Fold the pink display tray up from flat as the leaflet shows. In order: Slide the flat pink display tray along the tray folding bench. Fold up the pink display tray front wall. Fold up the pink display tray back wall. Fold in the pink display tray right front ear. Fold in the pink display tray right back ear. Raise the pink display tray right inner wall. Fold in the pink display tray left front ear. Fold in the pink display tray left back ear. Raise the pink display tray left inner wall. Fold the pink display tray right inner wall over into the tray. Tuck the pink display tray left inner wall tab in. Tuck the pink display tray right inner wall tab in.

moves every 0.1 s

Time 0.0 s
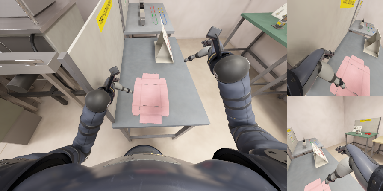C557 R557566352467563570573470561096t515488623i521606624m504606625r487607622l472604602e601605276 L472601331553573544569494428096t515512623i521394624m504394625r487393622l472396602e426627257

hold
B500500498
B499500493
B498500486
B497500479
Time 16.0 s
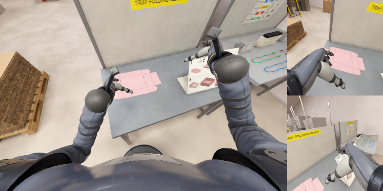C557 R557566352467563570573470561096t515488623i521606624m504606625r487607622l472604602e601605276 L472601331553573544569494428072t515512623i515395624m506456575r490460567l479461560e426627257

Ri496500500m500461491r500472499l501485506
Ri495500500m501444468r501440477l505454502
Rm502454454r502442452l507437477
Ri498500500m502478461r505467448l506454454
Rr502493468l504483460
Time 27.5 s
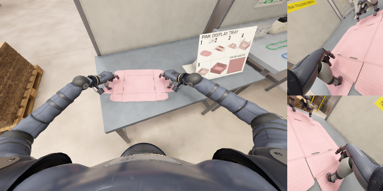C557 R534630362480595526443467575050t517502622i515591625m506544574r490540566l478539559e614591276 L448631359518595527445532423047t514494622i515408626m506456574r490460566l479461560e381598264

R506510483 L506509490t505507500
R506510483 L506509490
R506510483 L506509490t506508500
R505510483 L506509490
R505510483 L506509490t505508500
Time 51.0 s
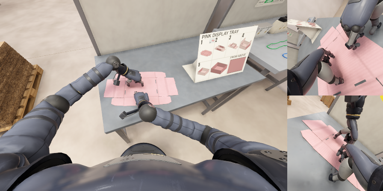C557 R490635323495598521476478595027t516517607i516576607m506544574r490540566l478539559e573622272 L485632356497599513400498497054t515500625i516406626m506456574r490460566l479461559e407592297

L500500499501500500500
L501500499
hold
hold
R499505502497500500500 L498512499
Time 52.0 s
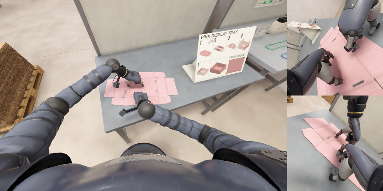C557 R489638325496599516476484596027t515518607i516576607m506544574r490540566l478539559e571622275 L485634357499599516400500498054t512500624i513405625m506456574r490460566l479461559e406594297

R500505504
R500505507 L495528499497501502500t505501500i504502500
R499506510 L495528497497502502500t505500501
R499506515 L495528495497503502500t506500501i505502501
R499506518 L494527493497505502500
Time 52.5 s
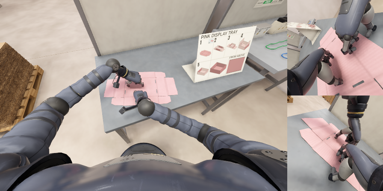C557 R489638328496599515476485596028t517516607i516576607m506544574r490540566l478539559e570621276 L485634357499598518400499500055t512500624i511405624m506456574r490460566l479461559e405594297

R500506515 L494527493t507499501i507503502
Lt508500501i508504502
R500507511t500504499 L495527496t511500501i509505502
Rt499505498 L495527496495502502500t512500501i510506503
Rt499506498 Lt513500501i510506503
Rt498507498 Lt513500501i510507503
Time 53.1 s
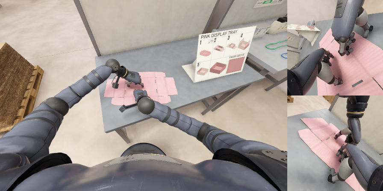C557 R488637329496599514476485596031t518513607i516576607m506544574r490540566l478539559e569621277 L484634356500598518400499502055t511500624i512404625m506456574r490460566l479461559e405594297

R500504511 Lt514500500i511507502
R500501513t498508497 Lt515500500i511508502
R500497513t498509497
R500495513t497510496 Lt515499501i510509502
R499493513t496511495 Lt516499501
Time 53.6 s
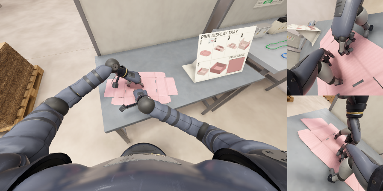C557 R489636329496599514476486596031t518513609i516576607m506544574r490540566l478539559e569621277 L485634356500598518400500502055t512501624i514404625m506456574r490460566l479461559e405594297

R499491514t496512493 Li510510501
R499489515 Lt516499500
R500488517503501500500t495513492 Lt517499500
R500488520505501501500t495513491 L494528495i508511502
R500488522505501501500e502494510 Lt518497500
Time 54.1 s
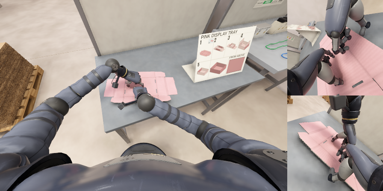C557 R488631331495598517476483595029t518516608i516576607m506544574r490540566l478539559e568620280 L484634357501598518400500502057t513502624i516405625m506456574r490460566l479461559e405594297

R501493521504501501500t495511491 L496528495t518496500
R501501518t495507494 L496528496i508511502
Rt496502497 Lt516494500
R502509510500500499500 Lt516493500i507511502
Rt499496501 Li506512502
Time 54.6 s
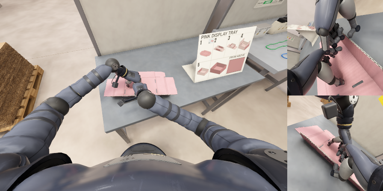C557 R488626334494598521476479595016t514529600i516576607m506544574r490540566l478539559e568618282 L485634357501598518400500503057t516503624i517405625m506456574r490460566l479461559e406594297

Rt499494502 Lt515492500
Rt500492503 Lt514492501i505513502
Rt500491503
Rt499489503 Lt514491501
Rt499491502 Li505513502
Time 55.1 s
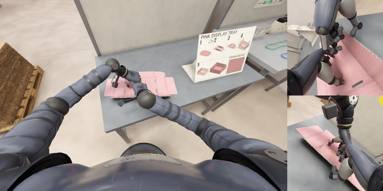C557 R488626334494598520476479595025t516520605i516576607m506544574r490540566l478539559e568618283 L484634357501598518400500503057t516503624i516405625m506456574r490460566l479461559e406594298

Rt498493501 Lt514490501i505513502
Lt514489501
Rt497501498 Li504514502
Rt496503498 Lt513488501
Rt496505497
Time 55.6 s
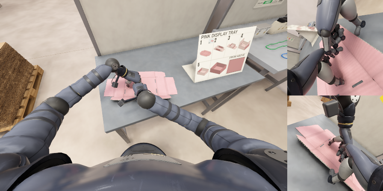C557 R488627334494598519476480595033t517511608i516576607m506544574r490540566l478539559e568618282 L485634357501598518400500503057t516503624i516405626m506456574r490460566l479461559e406594297

R503497507502501500500t496506497 Lt513487501
R504485504t496507497 L496529496i504515501
R512492493504500501500t498504498
R523509478506500501500t502500500 Lt512486501
R531524479505501501500 Lt512485501
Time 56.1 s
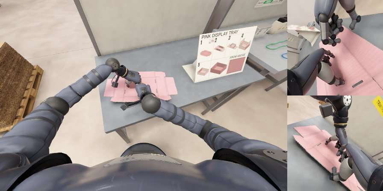C557 R492624330494597524477475594025t514519606i516576607m506544574r490540566l478539559e574619277 L485634356501599517400500504057t516503624i516405625m506456574r490460566l479461559e406593297

R533530491503503501500e542499471
R526528504501503501500 Lt512484501i504516501
R516522512 Lt511483501
R507513519 L495529495i504516502
R501504525 L495529494t511482501
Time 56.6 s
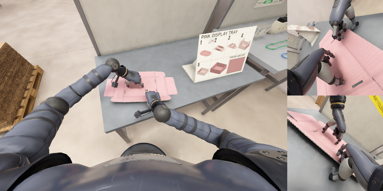C557 R505636330493596529481470594027t516518606i516576607m506544574r490540566l478539559e588618268 L484634356501599517400500504057t516503624i515405625m506456574r490460566l479461559e405594297

R499492525 L496529494i504517502
R499481520 L496529493t511482501
R499477522
R499479530e493490524 Lt512481501
R498489536e494489523 Li505518502
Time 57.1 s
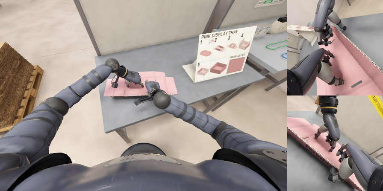C557 R505628342494596529481471594029t517516607i516576607m506544574r490540566l478539559e585615278 L484634356501598517400500503057t514502624i514405625m506456574r490460566l479461559e405594297

R498499540 Lt512480501
R499508535 Lt513480501
R500515527t499504498 Li506519502
R500514518 Lt514479501
R501510513
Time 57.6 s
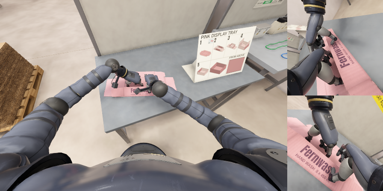C557 R504629355493596528480471594029t517516607i516576607m506544574r490540566l478539559e582612285 L484634356500598518400500503055t514501624i513405625m506456574r490460566l479461559e405594298

R502501523497499498500 Li507520501
R504487536491496497500t499504498
R505488545487494496500t498505498 L496529497
R503498544485492495500 Lt513480500
R503502542485493495500t500499500 L495530496
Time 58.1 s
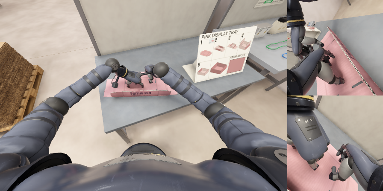C557 R506624369498599510471490595024t516520605i516576607m506544574r490540566l478539559e578602297 L485634355500599517400500503054t517501625i516406625m506456574r490460566l479461559e405593296

R502504542485494495500t500497501
R499506541485495495500 L495530497t511480500
R497508539485497495500
R494510533486498497500 Lt510480500
R488511523489499498500 Lt509480500
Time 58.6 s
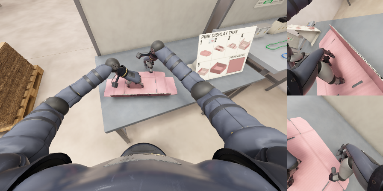C557 R506627388506598481464519591027t516518606i516576607m506544574r490540566l478539559e560586313 L485634356500599517400500503054t517500624i516406625m506456574r490460566l479461559e405593297

R483512517491500499500 L495530497
R481512516492500499500 Lt508480500i504519501
R481511512494500500500e461470507
R479510506497500501500e467476504
R481510504498500501500e463477499 Lt507480501
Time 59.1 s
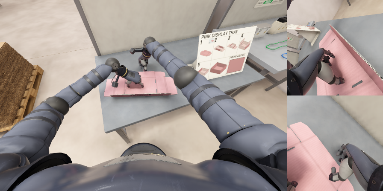C557 R496631393506595469463531587027t516518606i516576607m506544574r490540566l478539559e538571317 L485634356500599517400500503054t517500624i516406625m506456574r490460566l479461559e406593297

R488507503 L496530498i503519501
R496504504 Lt506481501
hold
L495530498
Lt505481501
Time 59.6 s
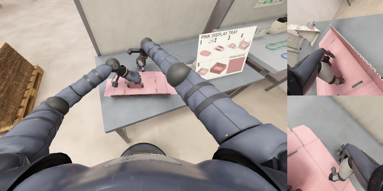C557 R493632393506595468462532587027t516518606i516576607m506544574r490540566l478539559e531567317 L485634356500599516400500503054t517500625i516406625m506456574r490460566l479461559e406593297

hold
R501506504500501500500 Lt505481501i503519502
R504512502501501501500 L495529499t504481501
R506515501501500502500e528519502
R506515501500500502500e520511500 L496529500i503520501
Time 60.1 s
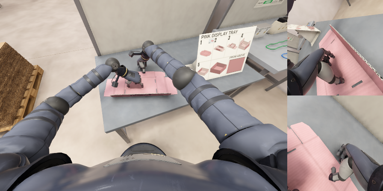C557 R495635392504595470463529588027t516518606i516576607m506544574r490540566l478539559e538572317 L484634356500599516400500503054t517500625i516406626m506456574r490460566l479461559e406593297

R503510500500500502500e516507501 L495529501
R500507498e517507500 L495529502497499503500t503482501
R501506495e518508500 L495528504498497503500t502482501
R501505490 L495527506498496503500i502519500
R501505490i500499500 L495527507498496503500
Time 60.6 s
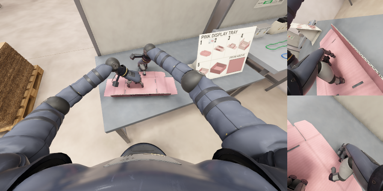C557 R495636389502596472462527589030t516518606i515583608m506544574r490540566l478539559e549577317 L485634357501599515400501500054t518501625i519407626m506456574r490460566l479461559e406594298

R500506494 Lt501482501i499519500
Ri501490499 Lt499482500i497518500
Ri502487499
Ri502485498 Lt498482500i496518500
R499506498i502483498 L494527505
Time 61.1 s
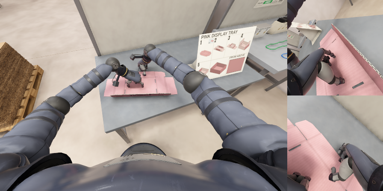C557 R495636388502596472463527589032t516518606i515586608m506544574r490540566l478539559e551578317 L485634357501599514400501500054t518501624i518408625m506456574r490460566l479461559e406594298

R499503496i503481497 Lt498482501i496517501
R499500495i503479496 Lt496483501i497516501
R499498496i503477495
R498498496i504475494 Li497515501
R498499495i504473493 Lt495483501
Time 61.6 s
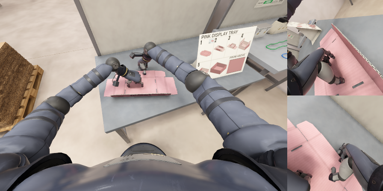C557 R496632387502596472463527589032t516518606i514587609m506544574r490540566l478539559e553577317 L485634357500599514400500499052t518500625i515409626m506456574r490460566l479461559e406593298

R499498494i505472492 Li498514500
R499497492i505470491 Lt494483500i498513500
R499497490i505470490 Lt494484500i498512500
R499498487i505471490 L494527503t493484500
R501497490496498497500t500497501i504477493 L494527502i499511501
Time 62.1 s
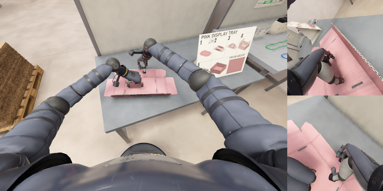C557 R495627383503596471463528588019t516518606i519561600m506544574r490540566l478539559e557576318 L485634357499599515400500499052t515499625i513409625m506456574r490460566l479461559e406593298

R505490503497499495500i501494500 L495528501499500502500t494485500i500511501
R509485520499499495500t499496503i496516510 L495528500499501502500i502510501
R517502528t499497504i496520510
R522517527500500498500t500500501i497517506 Lt496486500i504509501
R523524517501500497500t500496505i499512507 L496528501497501502500i504509501
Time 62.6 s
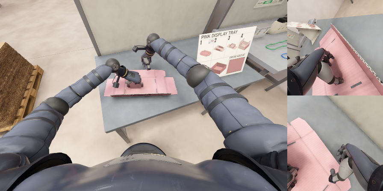C557 R503625391508595471464530588032t515513610i516577610m506544574r490540566l478539559e553571319 L485634356499599516400499499051t514499624i512408625m506456574r490460566l479461559e406594297

R517521509501500497500i499507506 Lt496487500
R508513506 Li505508501
Rt500499502
R500504504t500500501 Lt497487501i506507502
Lt497488501
Li507507502
hold
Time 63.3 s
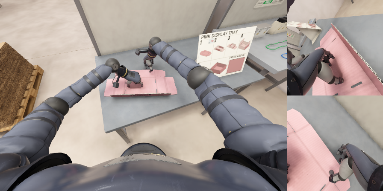C557 R507629392511595472465530589039t515510615i515584616m506544574r490540566l478539559e554573318 L484634357499599516400500498051t515498625i513408626m506456574r490460566l479461559e405594297

R500505504 L496528500t496489500i507507501
R500506505 Li507506501
Lt496490500
R500504504
Li507506502
Lt495491501
R500506502t500499503i500503504
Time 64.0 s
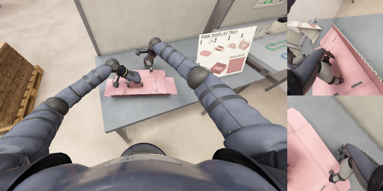C557 R507630392511595472465530589039t515510615i515584616m506544574r490540566l478539559e554573318 L484634357500599516400500497051t516498624i514408626m506456574r490460566l479461559e405594297

R501511499 Li507505501
R502511494t500496506i500504507 L496528500t495492500
R501505487t500497505e521506498
R501496484t500496505i500504505 Lt494493500i507504501
R502488484t501497503i501503503 Lt493493500
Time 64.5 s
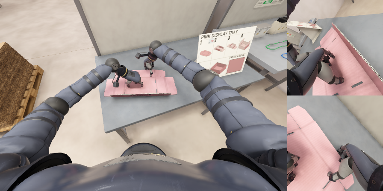C557 R508631386511595472465530589047t515505622i514591624m506544574r490540566l478539559e562576317 L484634357499599516400500497051t516498624i515407625m506456574r490460566l479461559e406594297

R502481483t502497502 Li506504501
R501479476i501495501 Lt492494500
R501485469t499499500
R501497464i502490502
R501509466i502490502 Lt491495500i505503501
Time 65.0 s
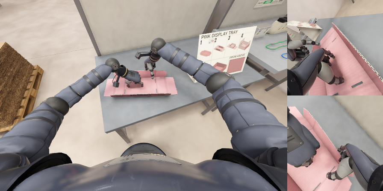C557 R509621373511596473465529589053t516502624i514598624m506544574r490540566l478539559e576577314 L484634357499599516400500497052t517498624i516407625m506456574r490460566l479461559e406594297

R501517474i502488502
R501519484i502488502
R500514493i502488501 L496528499
R503505493500497500500e509500497 Lt492496500i506502501
R510494484504493503500i502486501e527498490
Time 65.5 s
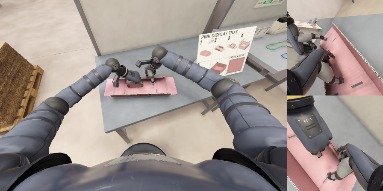C557 R510624361510596476464526589054t515502624i514598624m506544574r490540566l478539559e582581310 L484634357499599516400500497052t516499624i516408625m506456574r490460566l479461559e406594297

R514486479509491505500i502483502
R515487481511491506500i502483502 L496528498i505501501
R513489488512491507500i500498500 Lt493496500
R509492494513493507500i499507499 Li505501502
R508494497514495508500i499509499 L496528498
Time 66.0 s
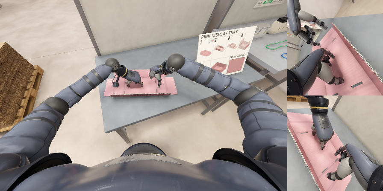C557 R516616352501600500448500586047t515502624i516585626m506544574r490540566l478539559e601581299 L484634357500599516400500497052t515499624i515408626m506456574r490460566l479461559e405594297

R507496498514495510500i499506500 Lt495496500i506500501
R508498499513495510500
R509499498513496510500
R510500496513496511500 L497528498t496497501
R514503491513496511500 Li506500500
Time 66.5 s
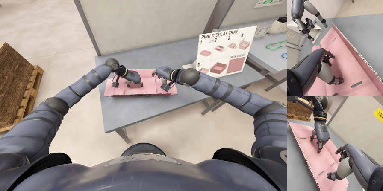C557 R520613350481595527444467576050t515502624i515591626m506544574r490540566l478539559e614584283 L484634357500599516400500497051t515498624i515407626m506456574r490460566l479461559e405594297

R520505483513496511500 L497529497
R527507473512496510500 Lt497497500i506499500
R524507473509496508500e526486452 Lt497497500
R511505487504497504500e513490476 Li507498501
R502504500e503496495 Lt498498500i507498501
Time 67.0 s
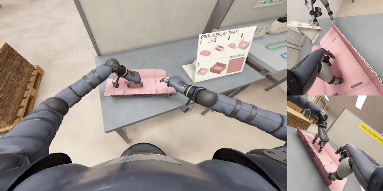C557 R530614338465584542446445564050t515502624i515591626m506544574r490540566l478539559e627580260 L484634357499599516400500497052t514499625i514408625m506456574r490460566l479461559e405594297

Lt499498500
hold
R500510505 Lt499499501i507498501
R499525506 Li507497501
R498529514
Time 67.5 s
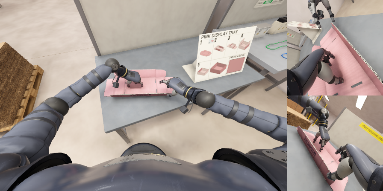C557 R529618338465584542446445564050t515502624i515591626m506544574r490540566l478539559e626583260 L484634357499599516400500497051t515498625i514408626m506456574r490460566l479461559e405594297

R498517528500501500500
R493502538500502500500 Lt500501500i508496500
R483492538499502500500
R473490531499503500500 Lt500501499i508496499
R464494520500505500500 Lt500501499i508495499
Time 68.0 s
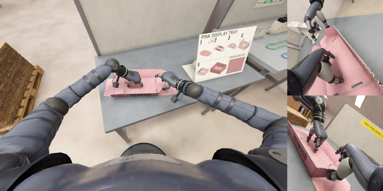C557 R522619354466584543448445566052t515500624i515591626m506544574r490540566l478539559e618589273 L484634357500599516400500497052t515499625i515408626m506456574r490460566l479461559e405594297

R461500507500507500500e467530518 Lt500502499
R464505495500508500500
R471508489500509500500t501503501 Li507495500
R481508488500508500500
R491500490499502500500
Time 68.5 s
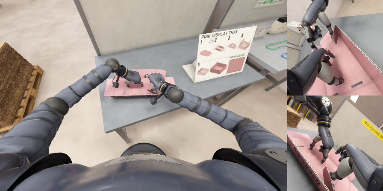C557 R506620351473583548458445572049t514503625i515591626m506544574r490540566l478539559e602605276 L484634357500599516400500498052t516499624i515407625m506456574r490460566l479461559e405594297

R498484494499492500500 Lt500502501
R506476503500487500500
R516481514500488500500t501499500 Lt501502501
R523489527499493500500
R526496539499497500500t500498500 Li507495500
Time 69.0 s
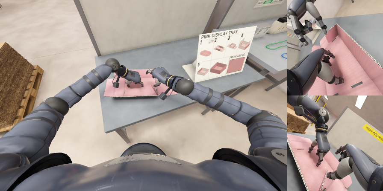C557 R511610353466584543447445565049t515503625i515591626m506544574r490540566l478539559e611591281 L484634357499599516400499498052t515499625i515407625m506456574r490460566l479461559e405594297

R526501546 Li507494501
R525503549 Lt501503500
R522503550
R519503551e496471523
R514504551 Li507494499
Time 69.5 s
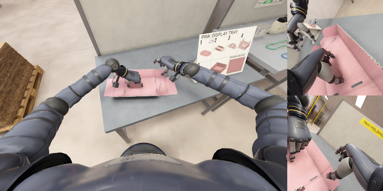C557 R524610378465584542446445564051t515502625i515591626m506544574r490540566l478539559e613577290 L484634357500599517400500498052t515498625i515407627m506456574r490460566l479461559e405594297

R509506551499500500500 Lt502505499
R506513547
R504523538 L496529497i506494499
R504530522500501500500
R504529502 Lt501505500i506494499
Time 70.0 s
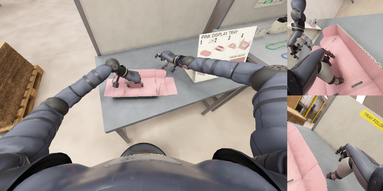C557 R527616398465584542446445564051t515502625i515591626m506544574r490540566l478539559e602562305 L484634357500599516400500498052t516499624i516406626m506456574r490460566l479461559e405594297

R502523486
R498510479 Lt501506499
R497500478t501500499 Lt501506499
R494496478 Li505493499
R484495478
